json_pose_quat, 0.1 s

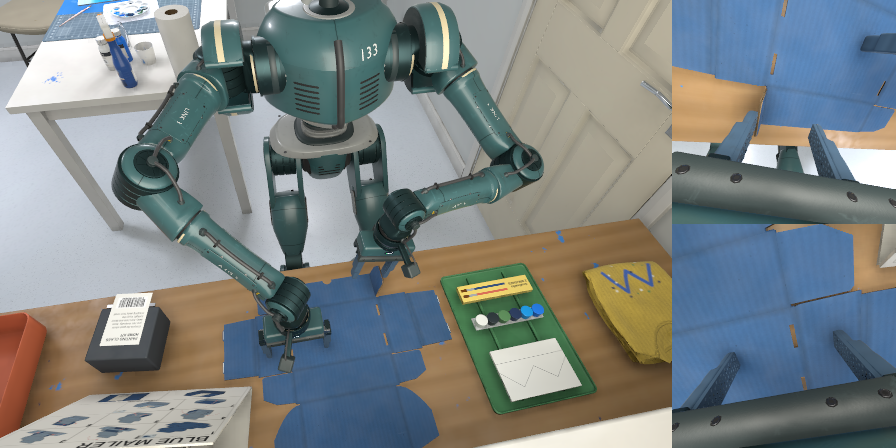R 499 -157 755, 1 0 -100, 0 -100 0, 110. L 387 24 820, -1 -23 -97, 0 -97 23, 61. Base. Camera 824 -136 1576, -61 11 -79, 19 98 0
{"right": {"position": [0.499, -0.157, 0.755], "rotation": [0.000, -1.000, 0.002, -0.007], "gripper": 0.110}, "left": {"position": [0.387, 0.024, 0.820], "rotation": [0.117, 0.993, -0.002, -0.003], "gripper": 0.061}, "base": [0.000, 0.000, 0.000]}

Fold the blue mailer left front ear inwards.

{"right": {"position": [0.498, -0.157, 0.745], "rotation": [0.003, -1.000, 0.004, -0.004]}, "left": {"position": [0.388, -0.006, 0.806], "rotation": [0.186, 0.983, -0.007, -0.002], "gripper": 0.060}, "base": [0.000, 0.000, -0.001]}
